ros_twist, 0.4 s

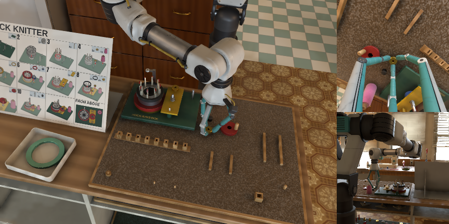R 516 13 827, 0 -1 -100, 14 -99 1, 20, tips 0 -14 199, 14 9 199, -16 10 199. Base. Camera 1184 8 1583, -68 -13 -72, -23 97 4

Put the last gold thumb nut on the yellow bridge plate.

twist: {linear: {x: -0.007, y: -0.047, z: 0.067}, angular: {x: 0.00, y: 0.00, z: 0.72}}
gripper: {position: 0.005}
thumb: {thumb_x: 0.000, thumb_y: 0.000, thumb_z: 0.000}
index: {index_x: 0.000, index_y: 0.000, index_z: 0.000}
middle: {middle_x: 0.000, middle_y: 0.000, middle_z: 0.000}
cmd_vel: {linear: {x: 0.000, y: 0.000}, angular: {z: 0.000}}
